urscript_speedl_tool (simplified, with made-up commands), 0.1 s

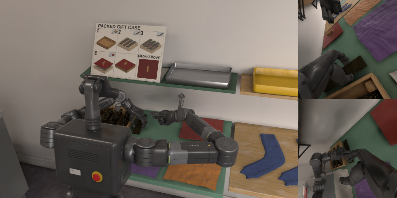R -17 858 1304, -97 10 22, 24 64 73, 63, tips 15 7 124, 24 86 125, 7 86 125, -10 40 66, -21 39 60. L -111 1011 1419, 0 100 0, -97 0 25, 36, tips 15 -21 124, 24 -72 126, 6 -72 125, -10 -41 58, -21 -40 53. Base. Camera 1788, -2 50 86, 100 5 0

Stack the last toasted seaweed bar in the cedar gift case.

right: speedl(in_tool([0.000, 0.000, 0.000, 0.00, 0.00, 0.00]), a=5)
right: rq_move(86)
right: set_thumb([0.000, 0.000, 0.000])
right: set_index([0.000, 0.000, 0.000])
right: set_middle([0.000, 0.000, 0.000])
right: set_ring([0.000, 0.000, 0.000])
right: set_little([0.000, 0.000, 0.000])
left: speedl(in_tool([0.008, -0.002, -0.044, 0.00, 0.00, 0.00]), a=5)
left: rq_move(199)
left: set_thumb([0.000, 0.000, 0.000])
left: set_index([0.000, 0.000, 0.000])
left: set_middle([0.000, 0.000, 0.000])
left: set_ring([-0.010, -0.007, -0.014])
left: set_little([0.000, 0.000, 0.000])
set_base([0.000, 0.000, 0.00])
